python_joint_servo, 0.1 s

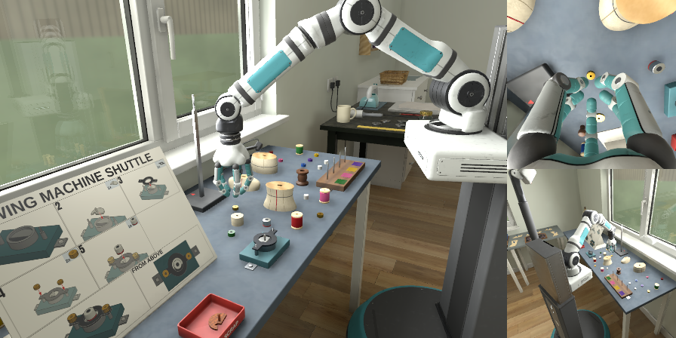R joints -12 49 80 0 51 -71, 677 131 70, 0 0 -100, 12 99 0, 27, tips 0 -21 147, 21 -7 147, 13 17 147, -13 18 147, -21 -7 147. Torso joints 637. Base. Camera 403 1086 506, 20 -91 -35, -98 -20 -3
arm.servo_j([-0.208, 0.851, 1.403, 0.000, 0.888, -1.238])
arm.gripper.move(0.027)
arm.move_thumb(0.000, -0.021, 0.147)
arm.move_index(0.021, -0.007, 0.147)
arm.move_middle(0.013, 0.017, 0.147)
arm.move_ring(-0.013, 0.018, 0.147)
arm.move_little(-0.021, -0.007, 0.147)
torso.move(0.637)
base.move(0.000, 0.000, 0.000)

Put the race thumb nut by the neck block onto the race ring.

arm.servo_j([-0.204, 0.891, 1.406, 0.001, 0.843, -1.242])
arm.move_ring(-0.012, 0.018, 0.147)
arm.move_little(-0.021, -0.006, 0.147)
